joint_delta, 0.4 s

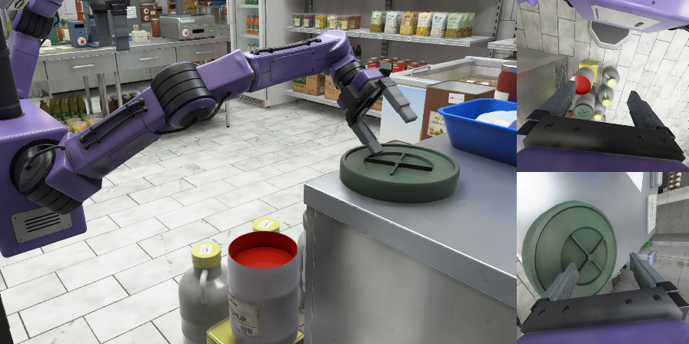R joints 134 34 32 50 48 112 -39, 599 -583 1040, 0 -77 -64, -1 -64 77, 94. L joints 155 5 85 67 91 149 -168, 291 -37 1189, 0 0 -100, 0 100 0, 94. Torso joints 562. Camera -98 -1075 1301, 56 73 -38, 79 -62 -2

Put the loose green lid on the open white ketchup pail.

R533443471577468560545501 L500501500501500500500500
